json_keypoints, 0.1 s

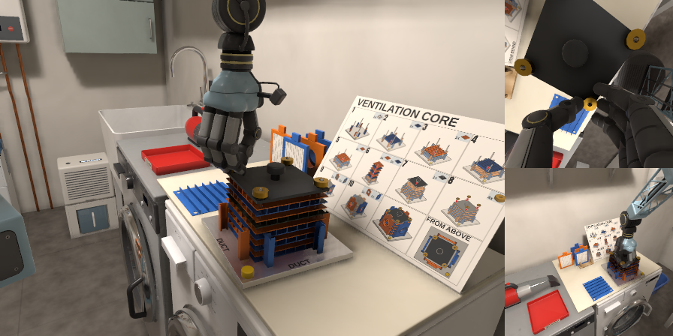R 550 -86 177, 0 0 -100, -100 -8 0, 22, tips 0 -21 175, 30 16 176, 0 24 178, -30 16 176. Base. Camera 92 -519 402, 71 60 -36, 65 -76 3
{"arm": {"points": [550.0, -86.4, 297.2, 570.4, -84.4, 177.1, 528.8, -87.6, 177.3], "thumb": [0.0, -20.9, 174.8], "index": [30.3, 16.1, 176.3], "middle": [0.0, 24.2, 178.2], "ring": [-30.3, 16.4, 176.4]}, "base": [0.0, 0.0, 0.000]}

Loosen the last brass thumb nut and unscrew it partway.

{"arm": {"points": [548.9, -85.1, 297.1, 560.2, -78.5, 177.1, 536.6, -91.2, 177.1], "thumb": [0.0, -11.1, 171.5], "index": [30.3, 15.1, 176.0], "middle": [0.0, 14.8, 175.4], "ring": [-30.3, 15.2, 176.0]}, "base": [0.1, 0.0, 0.000]}
